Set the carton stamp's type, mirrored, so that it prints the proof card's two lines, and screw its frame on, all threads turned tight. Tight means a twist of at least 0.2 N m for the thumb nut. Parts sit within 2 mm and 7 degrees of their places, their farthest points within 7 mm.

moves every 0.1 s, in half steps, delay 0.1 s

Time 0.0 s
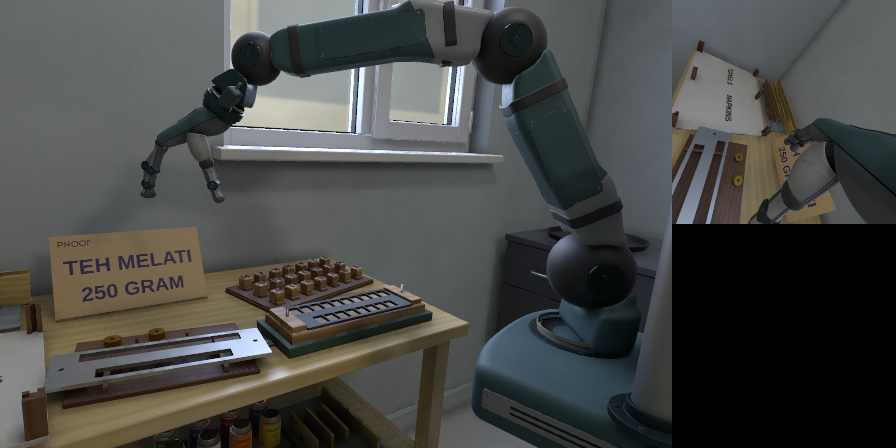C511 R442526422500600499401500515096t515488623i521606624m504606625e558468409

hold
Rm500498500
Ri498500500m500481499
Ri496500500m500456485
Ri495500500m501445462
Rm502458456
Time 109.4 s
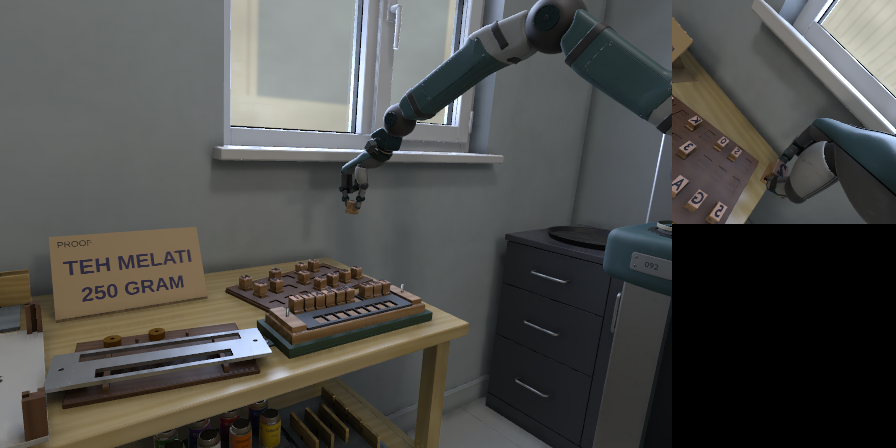C511 R514542524498600498431500572008t515530624i516562625m506545563e594448453

B520500500
R496500497500502500500 B535500500
B548500500
B557500500
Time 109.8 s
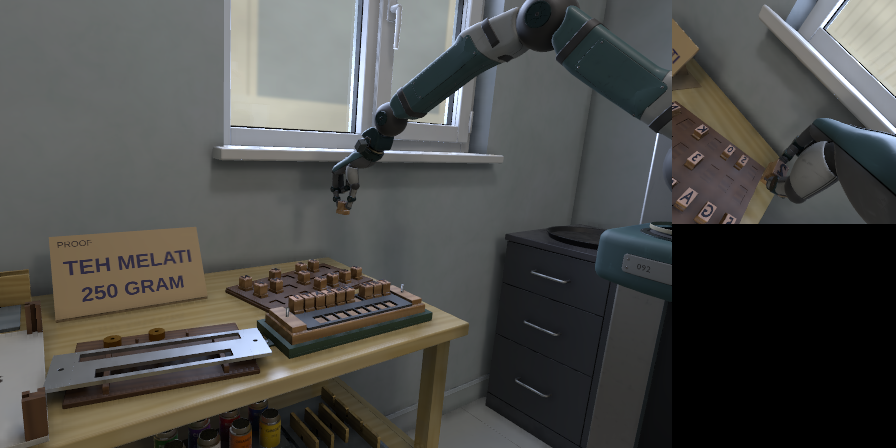C511 R506542519498600497431500572008t515530624i516562625m506545563e588448449

B563500500
B565500500
B562500500
B556500500
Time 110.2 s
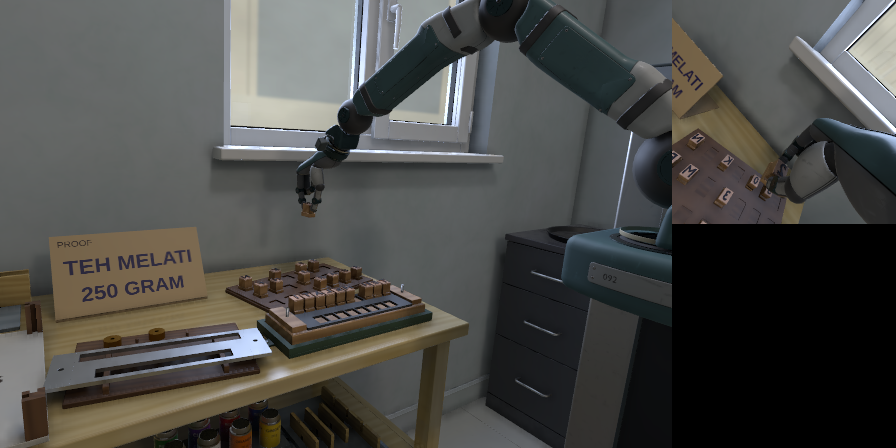C511 R485542504498600497431500572008t515530624i516562625m506545563e568448435

R503500501500500500500 B547500500
B535500499
R501500502 B520500499
hold
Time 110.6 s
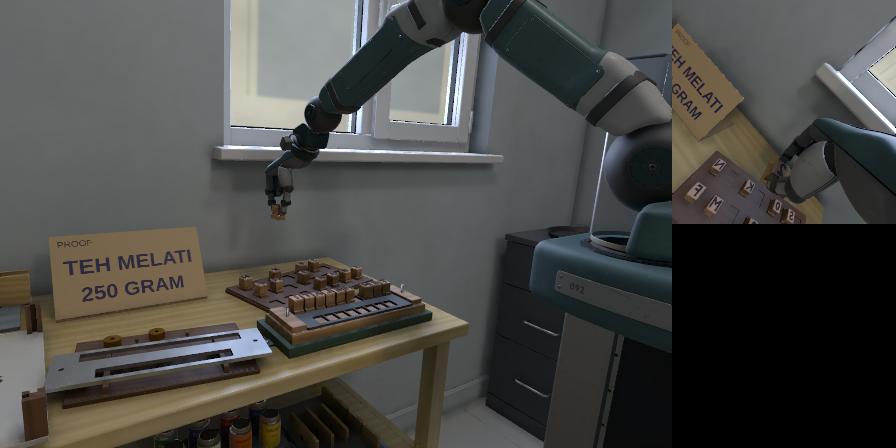C511 R470542494498600498431500572008t515530624i516562625m506545563e551448424

hold
hold
hold
hold
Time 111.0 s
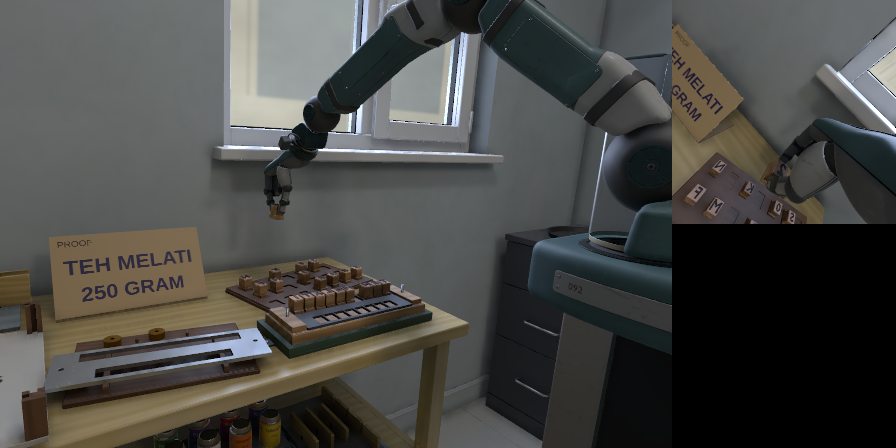C511 R470542495498600497431500572008t515530624i516562625m506545563e550448423

hold
R529510483500502500500
R560522465
R585530452500504500500
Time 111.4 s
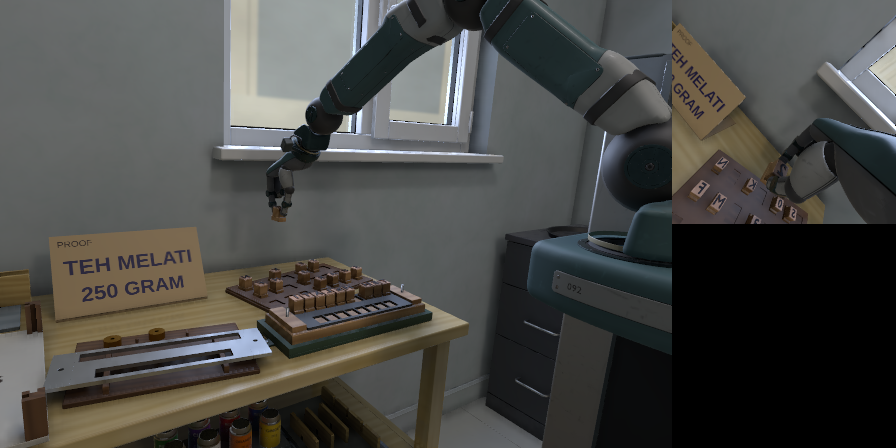C511 R473544492498600497432501573008t515530624i516562625m506545563e551447423

R593532448500504500500
R595536445500506500500
R597536444499506498500
R597534444499506498500
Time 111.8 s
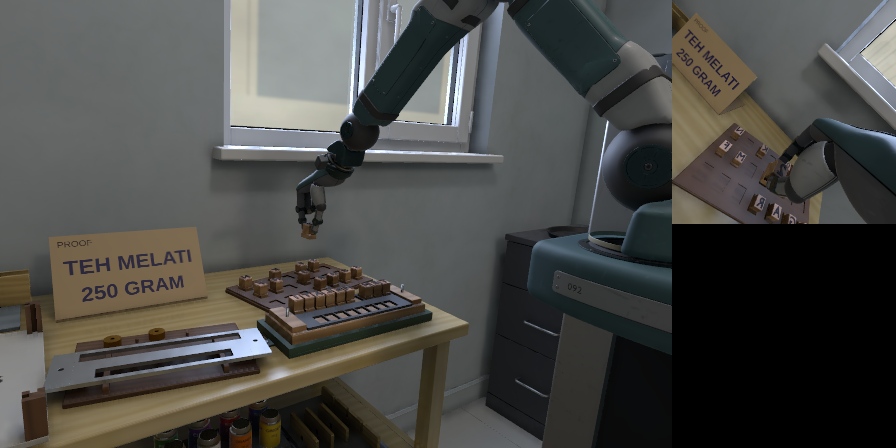C511 R494551480497600498435500576008t515530624i516562625m506545563e560437416

R596536446499506498500t502510497
R596536446499508498500
R596536446499508498500
R596534446500510500500
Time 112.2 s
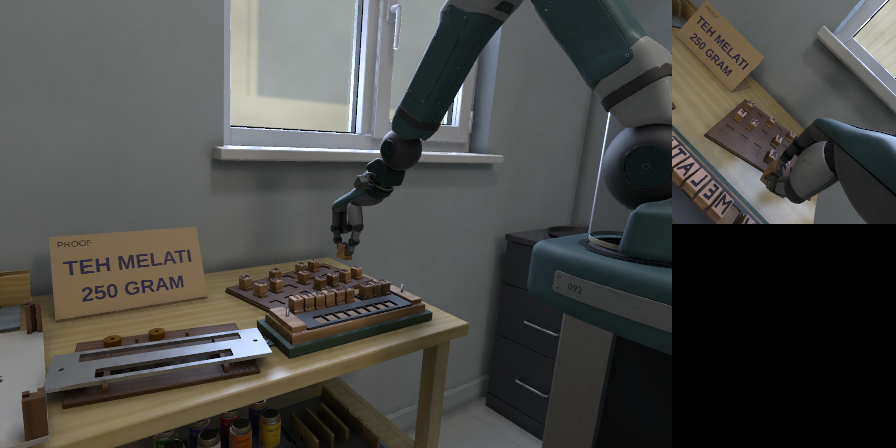C511 R514558468497600498438500579008t516530624i516562625m506545563e567432413

R594534447500510500500
R585530452499508498500
R569526460499508498500
R543516478
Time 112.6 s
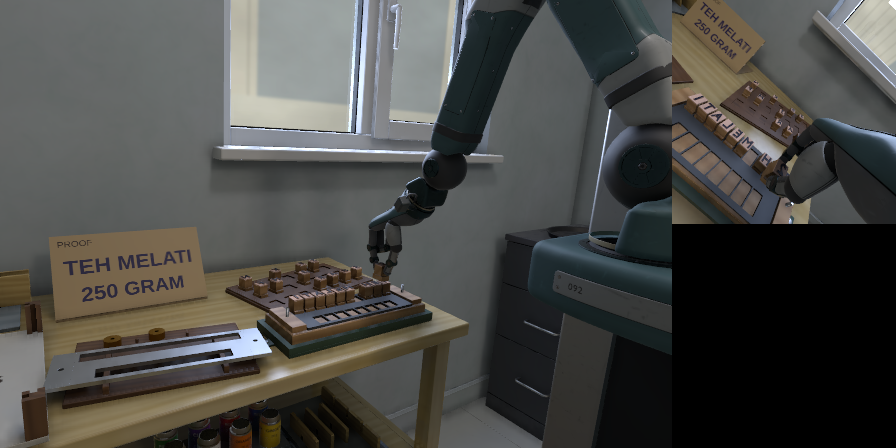C511 R529564459497600498443500582008t516530624i516562625m506545563e570430412

hold
hold
hold
hold
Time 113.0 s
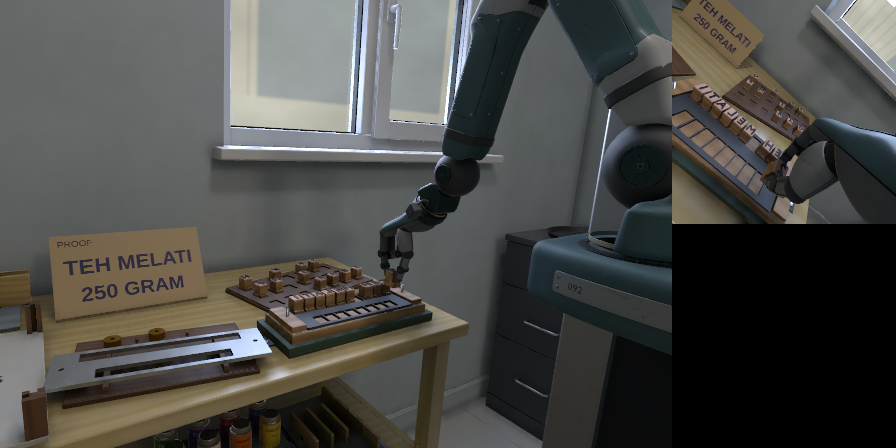C511 R533565457497600498444500583008t516530624i516562625m506545563e571430413

hold
R501518502499498498500
R501536502498498496500
R501544502
R500538500
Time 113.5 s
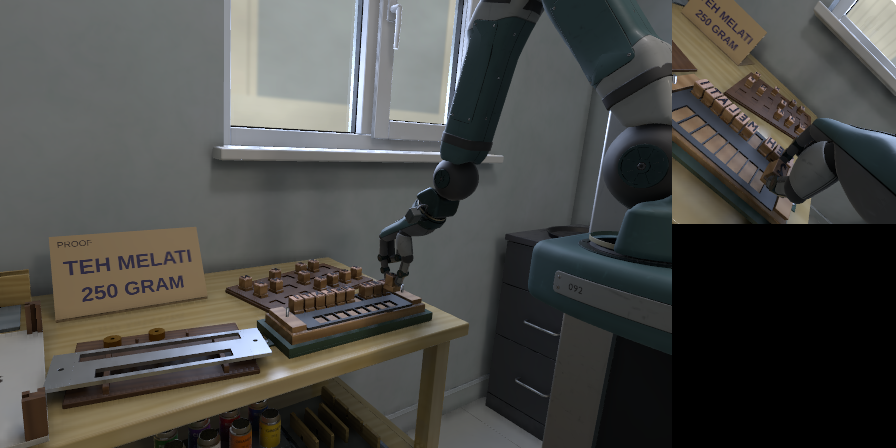C511 R533569457499600498444501583008t516530624i516562625m506545563e569432415

R500528500
R500518500
R500512500
R500508500
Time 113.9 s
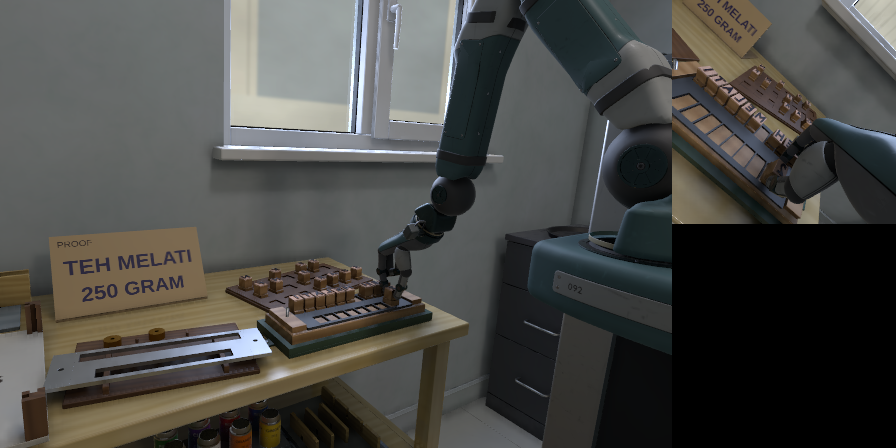C511 R533575458499600497444502583008t516530624i516562625m506545563e565437420

hold
hold
hold
Rt500505499i500496499
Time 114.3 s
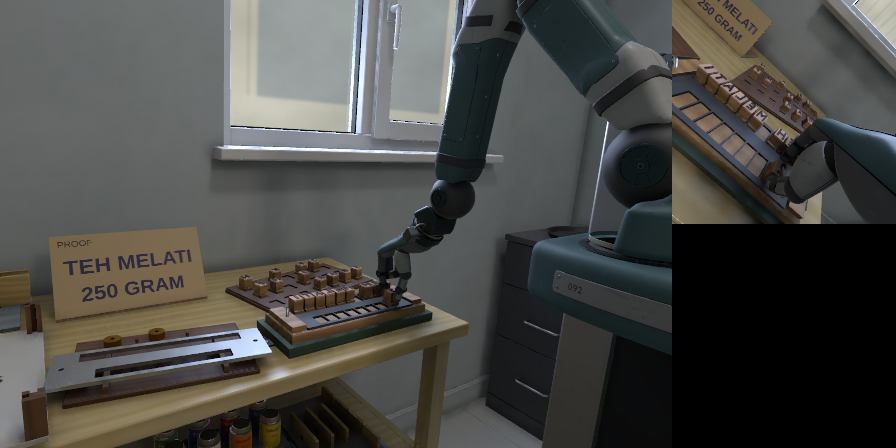C511 R533576458499600497443501582008t516530624i516562625m506545563e565437421

Rt500499500i500499500
Rt500498500i500502500
Rt500496500i500504500
Rt500496500i500505500
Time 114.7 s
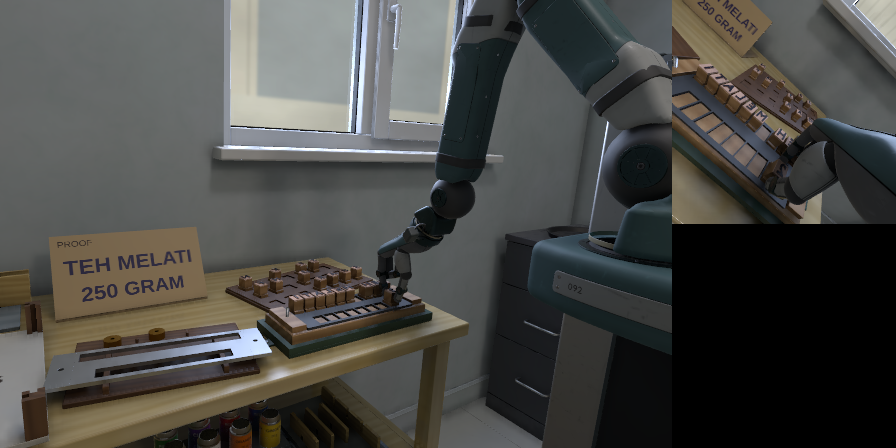C511 R533576458499600497444501582011t516528624i516564625m506545563e565437421

Rm500500501
Ri500503500m500499505
Rm500500506
R503484501t499499500m500500506
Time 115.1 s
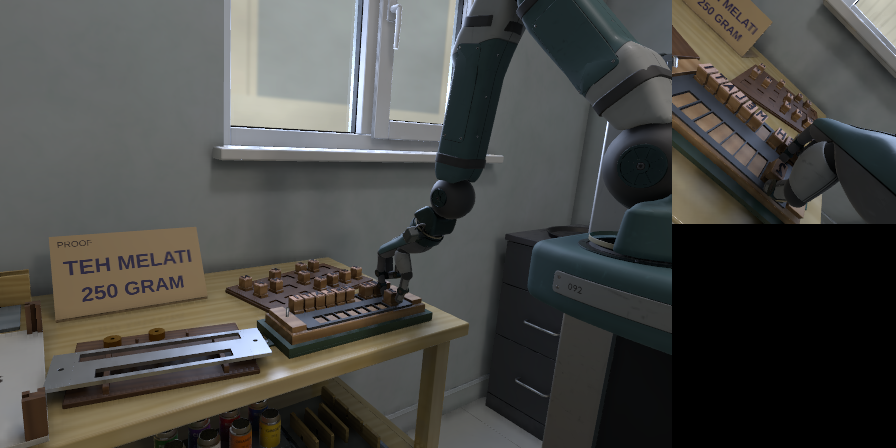C511 R533576458499600497444502583016t516525624i516569625m506544566e565437421

R506456504500502500500m500500506
R526446520500508500500i499501500m500500502
R554462544500518500500m500500502
R553484574503518496500m500500502
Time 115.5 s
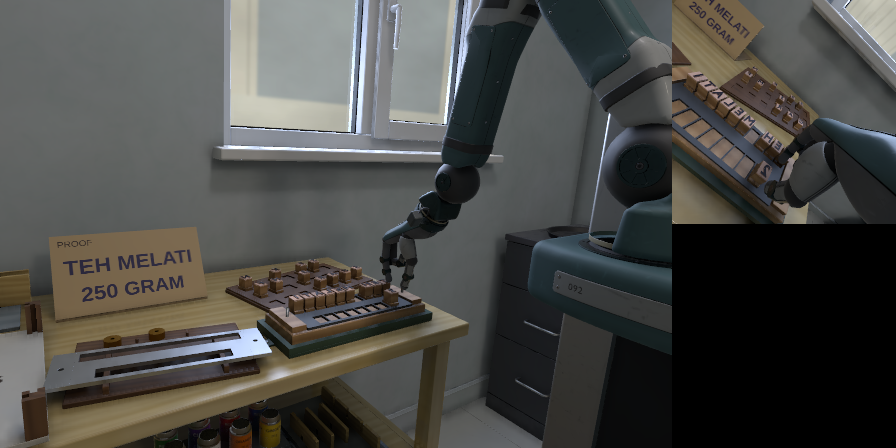C511 R536568460499600498447501585018t515524624i515570625m507544572e570432417

R522498596505506493500
R482502606509492491500
R455504602510482488500
R440504598512476487500m500500501
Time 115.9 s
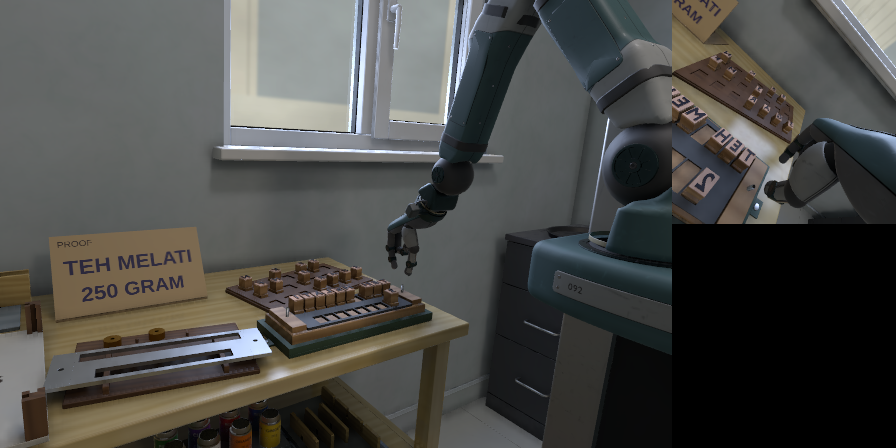C511 R539568479503600501448501586018t515524624i515570625m507544573e573434422

R434504595512476487500
R431504594512476489500
R431504594512476489500
R436504586511478490500
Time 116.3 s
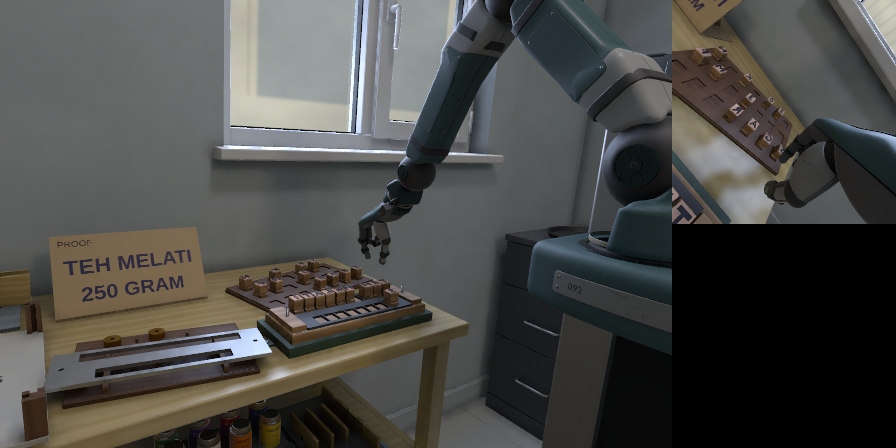C511 R524569502512599511433500574018t515524624i515570625m507544574e566445432

R444502576509482491500
R459500552508486494500
R479500524
hold
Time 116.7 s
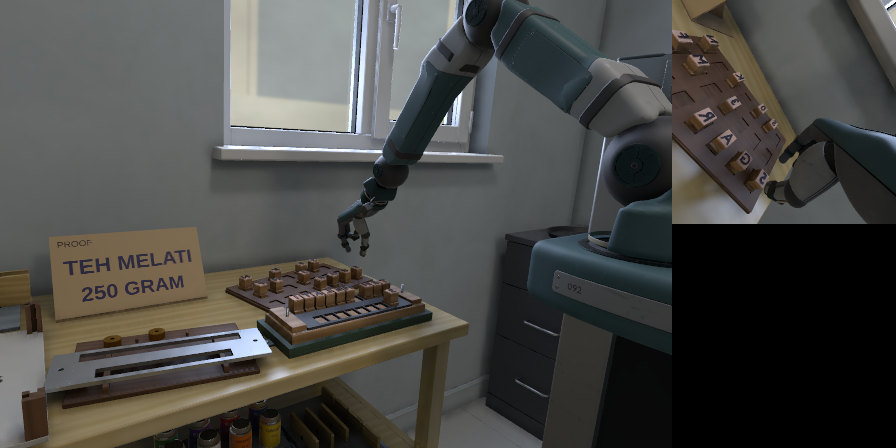C511 R516569513516597517426501567018t515524624i515570625m507544574e562451436

hold
hold
R504526503502500499500
R507552505502498499500
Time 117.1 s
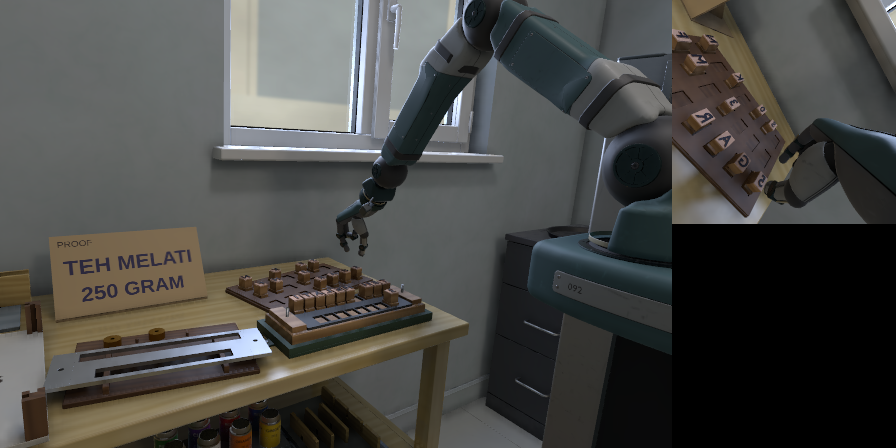C511 R516569513516597517426500567018t515524624i515570625m507544574e562452436

R508562507
R506552508500500500500
R507536505500502500500t500504499i501495499m500500499
R505520504t500504500i500495500m499500500
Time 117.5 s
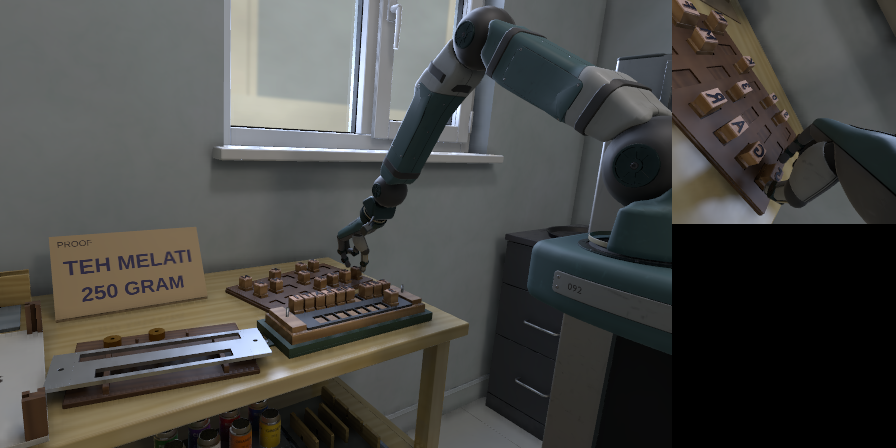C511 R517581515517597518426500567018t515524624i515570625m507544574e560459441

R501510502
R500506500t500502501i500497501m500500501
Rt500503500i500496500
Rt500504500i500495500
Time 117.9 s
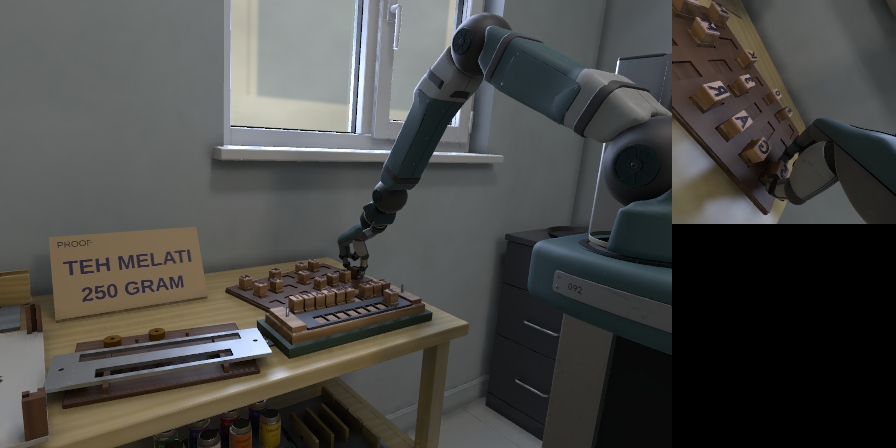C511 R518583515516597518426500567012t515528624i515565626m506544574e560461442

Rt500502499i500497499
Rt500506498i501494498m500500498
R500498500t501510497i502490497m500500497
R500492500
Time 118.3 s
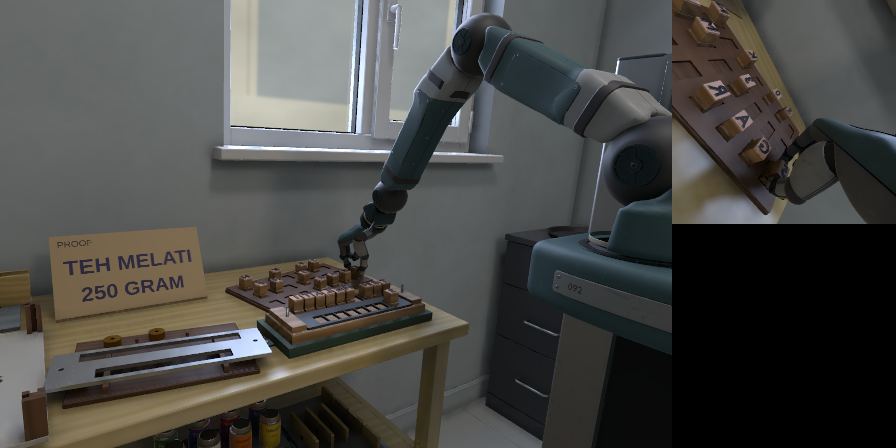C511 R518583515516597518426500567009t515529624i515562625m506544574e560461442

R502482499m500500497
R502456499m500500497
R500428500m500500497
R500404500m500500497
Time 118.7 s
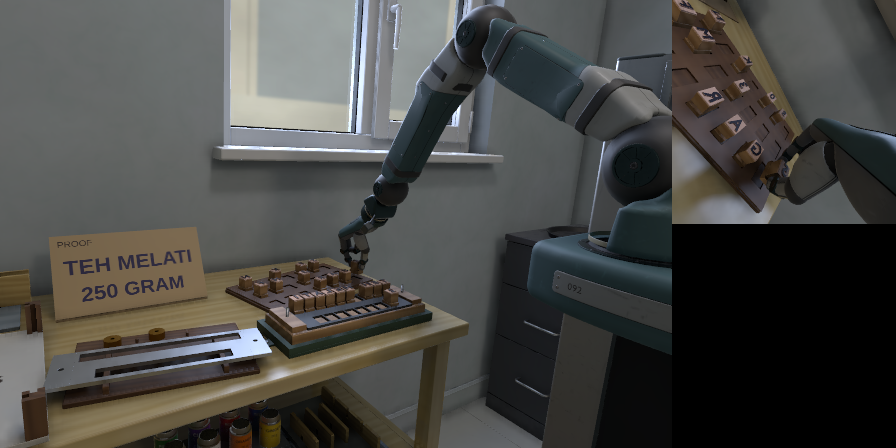C511 R518577515516597518426500567008t515530624i516562625m507544570e561458441

R500394500499502503500
R500390500497506504500m500500497
R501392502496508505500
R501402502497506504500m500500497
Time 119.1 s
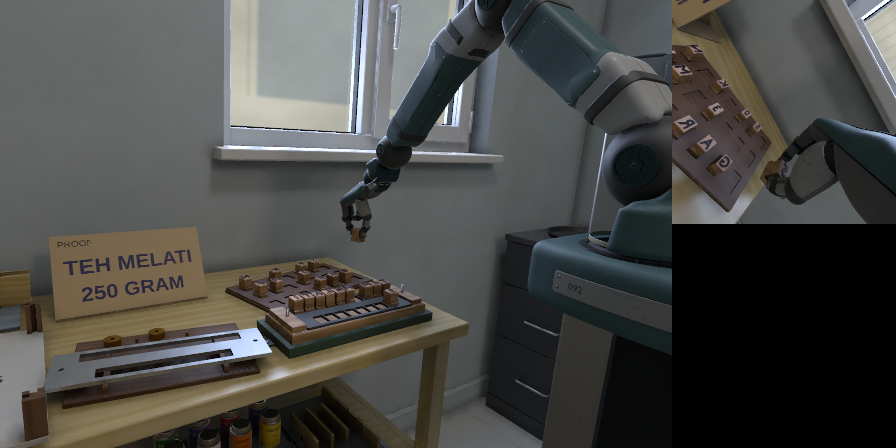C511 R518556515515597517428499569008t515530624i516562625m507544567e565446433

R501420502497506504500
R500454500m500501497
R500482500
hold
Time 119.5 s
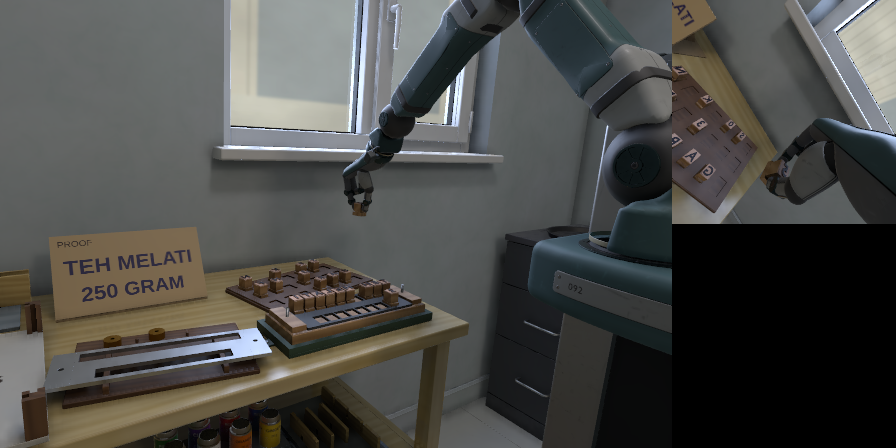C511 R518542515514598515430499572009t515530624i516562625m507545563e569439426

hold
B501500500
B508500500
R500502500 B522500500
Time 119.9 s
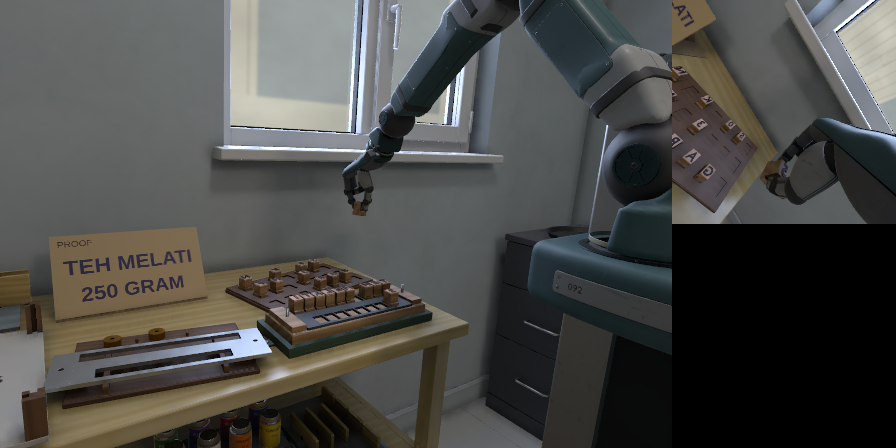C511 R518542515514598515430499572009t515530624i516562625m507545563e569439426

B539500500
B551500500
B558500500
B559500500
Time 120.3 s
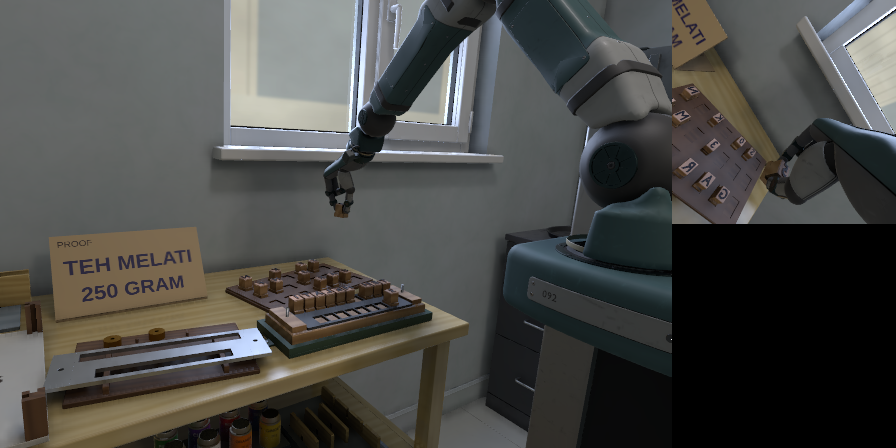C511 R504542506514598515430499571009t515530624i516562625m507545563e558439419

B556500500
B547500500
B533500500
B516500500
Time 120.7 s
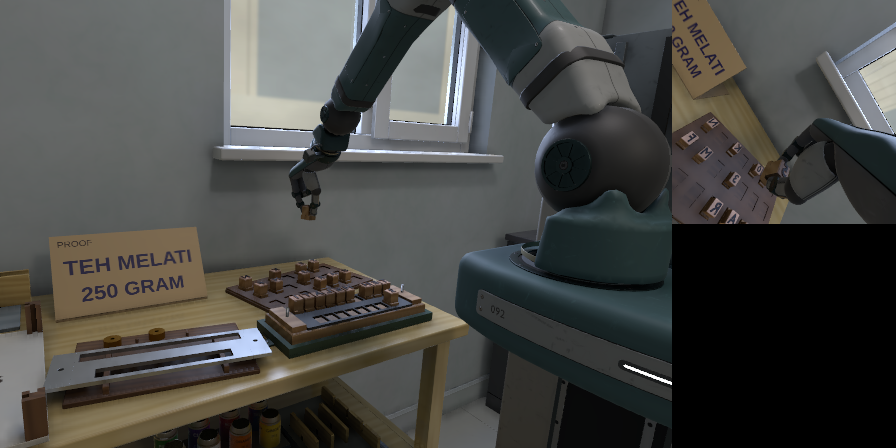C511 R486542493514598515430499571009t515530624i516562625m507545563e539439406

hold
hold
hold
hold
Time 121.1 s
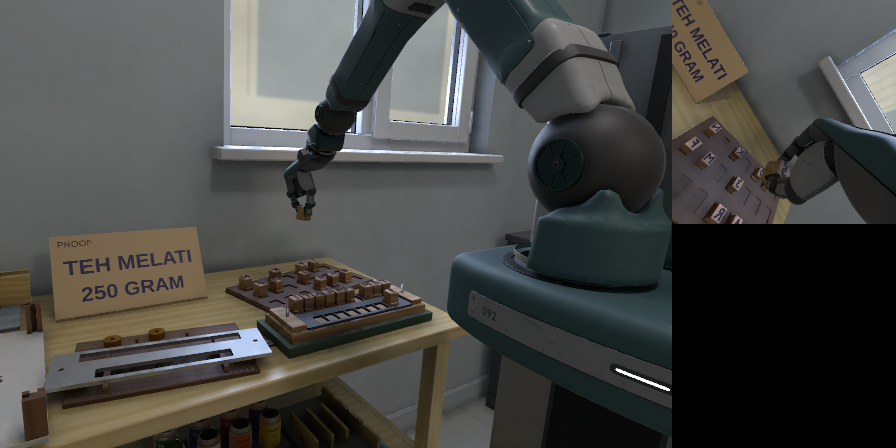C511 R485542493514598515430499572009t515530624i516562625m507545563e536439404

hold
hold
R527500477500502500500
R554500452500504500500
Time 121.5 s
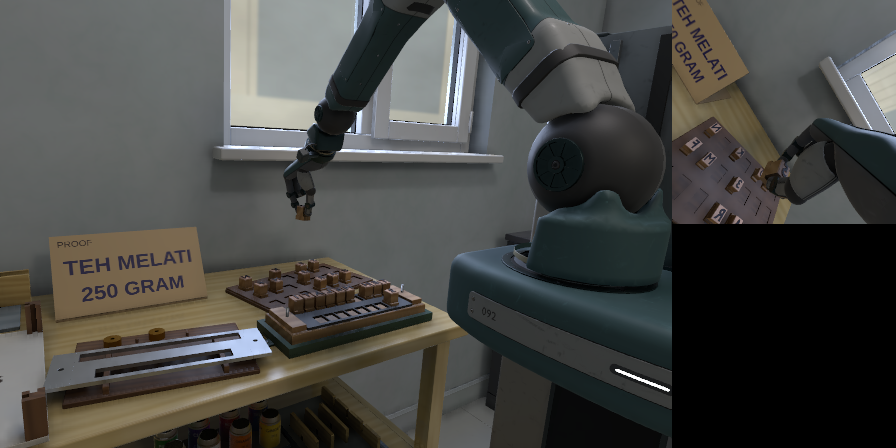C511 R485542492514598515430499572009t515530624i516562625m507545563e536439404

R575498432500506500500
R583498426500508500500
R585500425500508500500
R588500426499510498500
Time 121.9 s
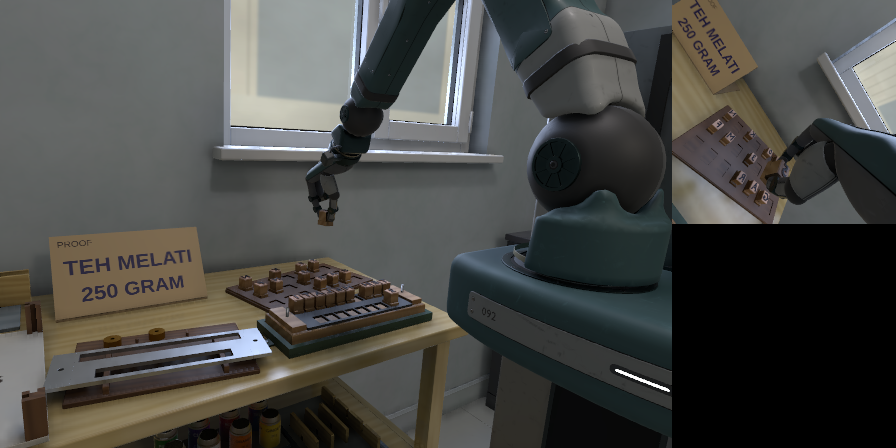C511 R500542479514598515434498575009t515530624i516562625m507545563e543431395

R588500426497510499500
R588504426497512499500t502510498
R584518428499512498500
R579538435499512498500
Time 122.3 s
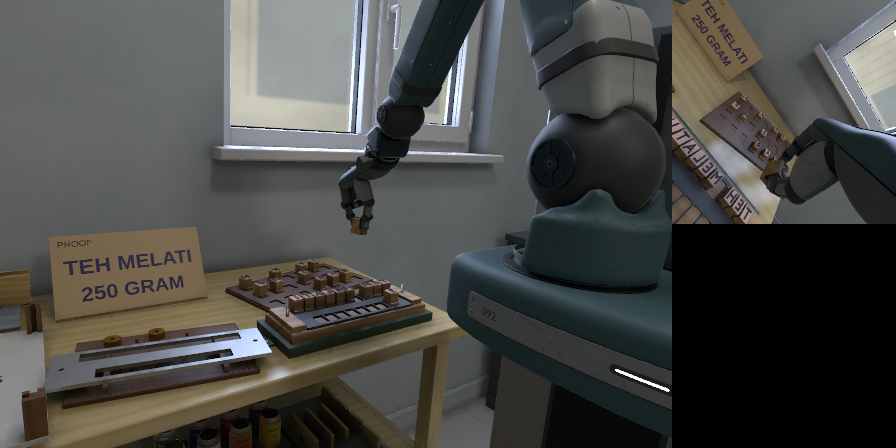C511 R519543461515598513440498580008t516530624i516562625m507545563e553423381

R559568454499508498500
R537590472499506498500
R519596488
R507582496
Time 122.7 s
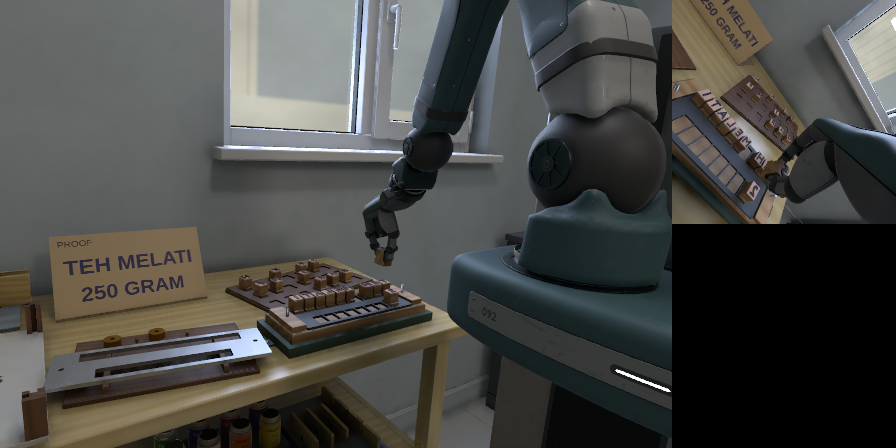C511 R527557454516598512444499583008t516530624i516562625m507545563e552425386

R502548499
R500518500
hold
hold
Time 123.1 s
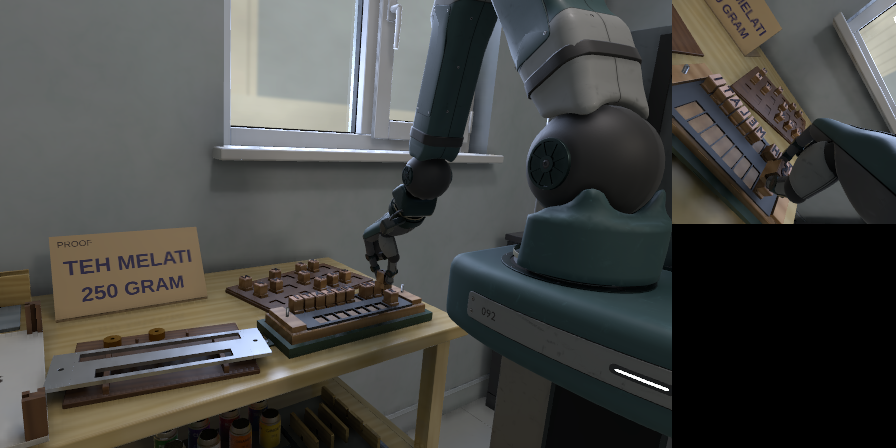C511 R528566454516598512444499583008t516530624i516562625m507545563e549431397

hold
hold
R500516500498502501500
R501534502496504502500
R499542503
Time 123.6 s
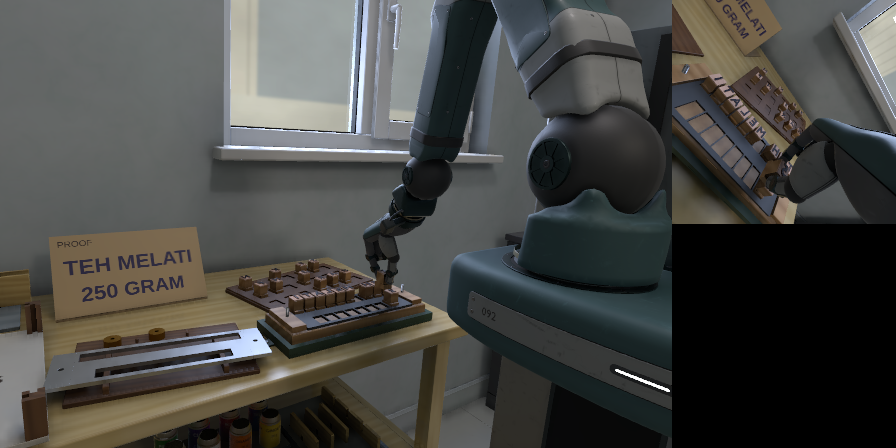C511 R528567454516598512444499583008t516530624i516562625m507545563e548431398

R500538500
R501528497
R500518500
R498512501
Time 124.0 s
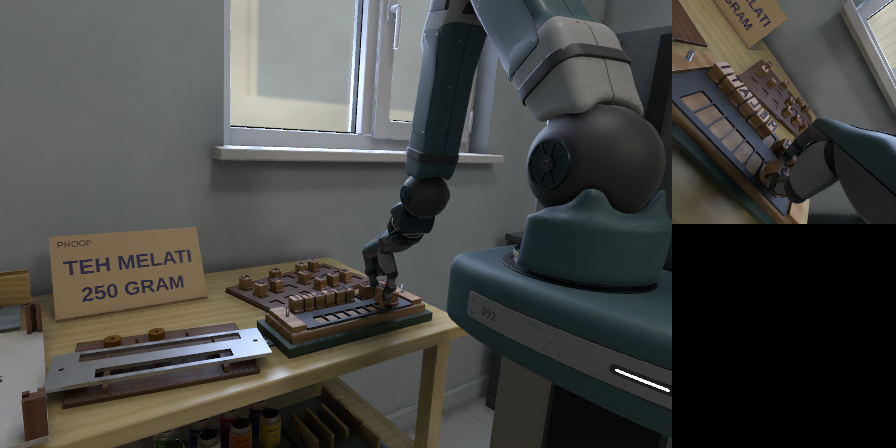C511 R528574454516598510445500584008t516530624i516562625m507545563e546437405

R500508500
R500504500
hold
hold
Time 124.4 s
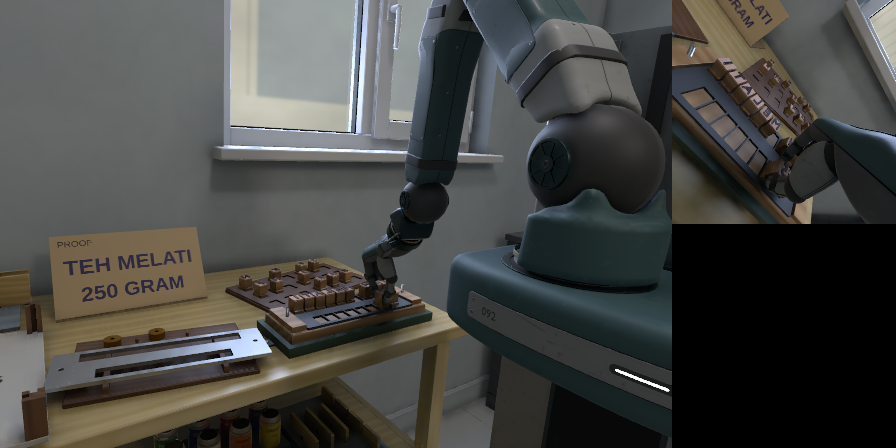C511 R528576454516598511445500584008t516530624i516562625m507545563e545438407

hold
Rt500504499i500495499
Rt501500500i500499500
Rt500498500i500502500
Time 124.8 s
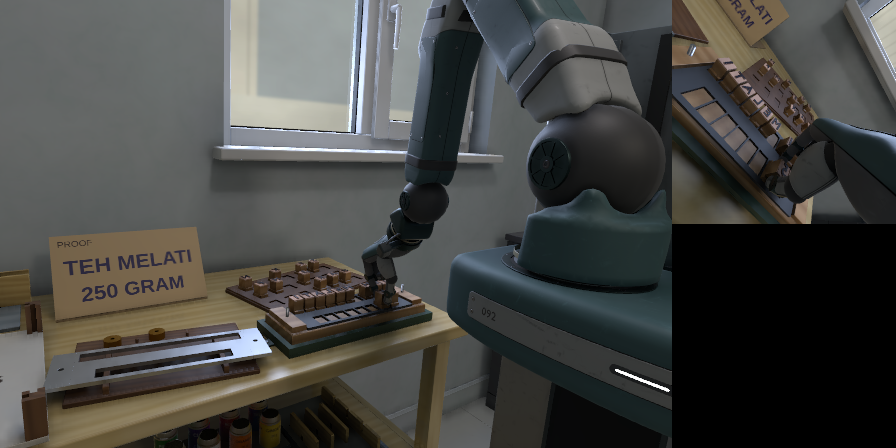C511 R528576454516598511445500584009t516530624i516563626m507545563e545438407

Rt500496500i500504500
Rt499494500i500506500m500500502
Rm500499507
Rt500498500m500498507
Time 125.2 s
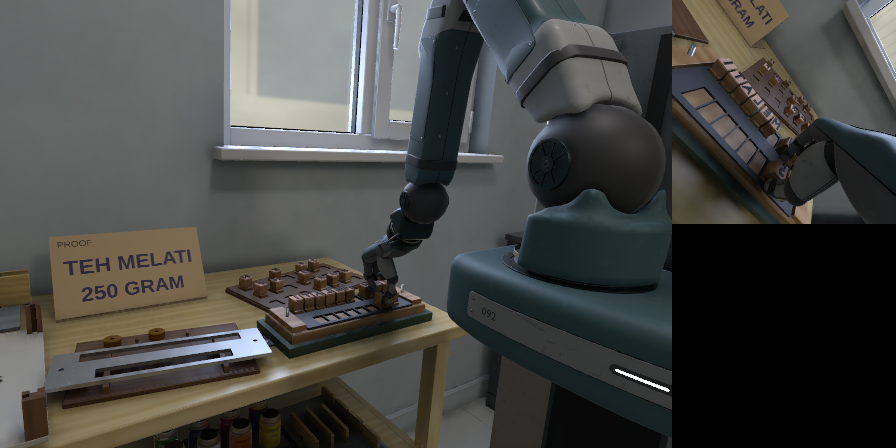C511 R528576454516598510445500584017t516524624i516569626m507545565e545438407

Rt500499500m500499508
R498484501
R496454505t499500500m500500502
R484432522500498500500m499500502
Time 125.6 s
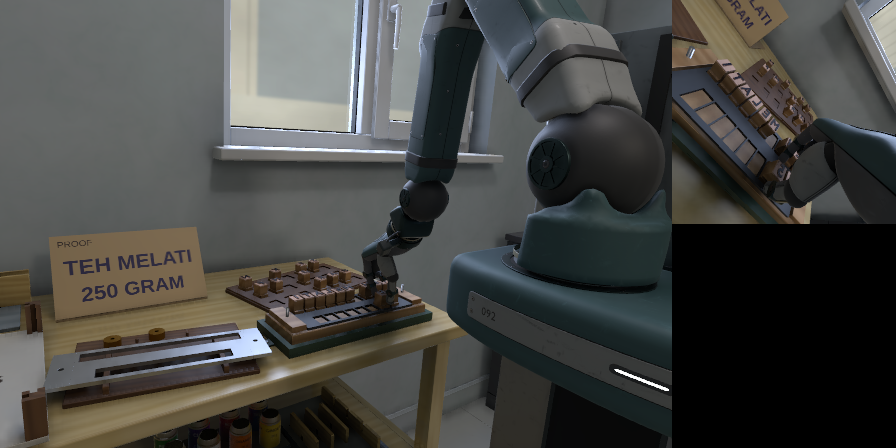C511 R528574454516598510445500584018t516523624i516570626m507543572e546437406

R462432549500494500500
R443446572500492500500
R432456587500492500500
R428466588500492500500
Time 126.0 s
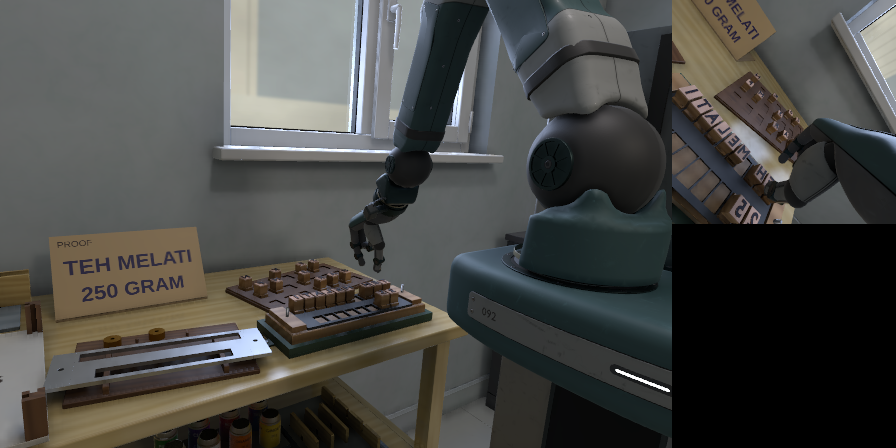C511 R518561467515598511441500581018t515523624i516570626m506543574e546432399

R428476588500494500500
R428488591501494502500i499500500
R424496593503494501500
R426508592502492499500
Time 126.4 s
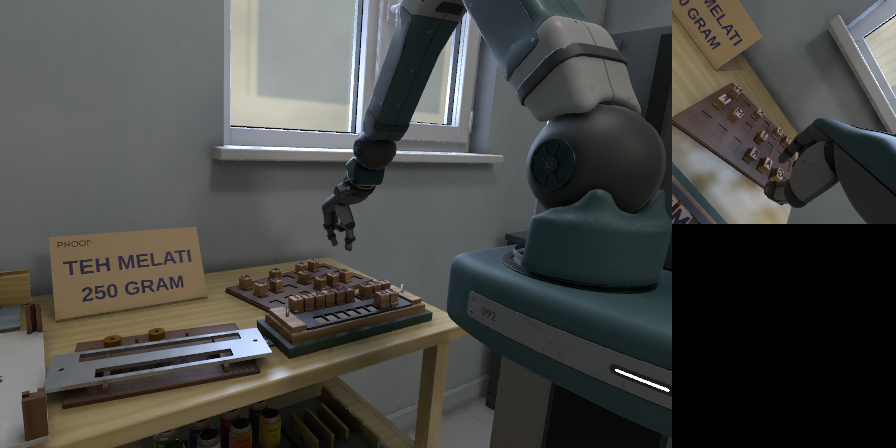C511 R505557484515598511438500579018t515524624i515570626m506543574e542437404

R427518589504490498500
R428530587505488497500
R428542584508484494500
R436546578508484494500
